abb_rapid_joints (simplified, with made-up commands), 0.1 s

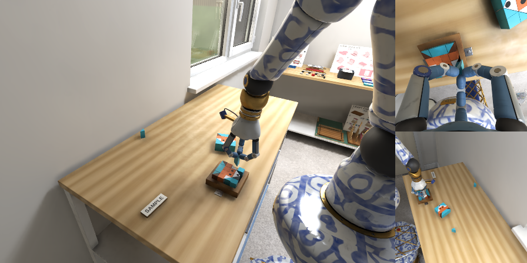R joints -46 26 -64 136 43 37 84, 373 -53 78, 4 1 -100, -71 -70 -4, 7, tips 0 -13 133, 10 6 132, -9 5 133. Torso joints 510. Base. Camera 247 479 489, 40 -75 -52, -87 -50 5
MoveAbsJ [-45.7,26.1,-63.7,136.4,43.3,37.5,84.1], v10, fine, tool0;
g_MoveTo 6.8;
Set_thumb [0.0,-13.0,132.8];
Set_index [9.7,5.7,132.4];
Set_middle [-8.6,4.9,132.6];
Set_torso [510.1];
Set_base [0.0,0.0,0.0];

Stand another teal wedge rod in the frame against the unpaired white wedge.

MoveAbsJ [-42.6,24.4,-60.7,138.6,47.3,33.8,79.5], v150, fine, tool0;
g_MoveTo 3.6;
Set_thumb [0.0,-11.1,132.2];
Set_index [8.3,5.0,132.2];
Set_middle [-6.9,3.6,131.8];
